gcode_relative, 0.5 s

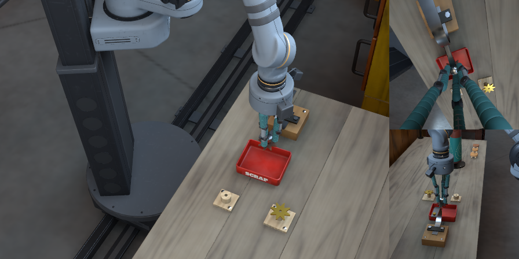R 401 -341 101, -1 1 -100, 100 -7 -1, 20. Base. Camera 280 -1242 1212, -4 64 -76, 100 -1 -6

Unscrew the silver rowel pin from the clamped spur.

G91 G1 X0.0 Y-0.4 Z-0.2 A0.0 B-0.6 C30.4 S10.6
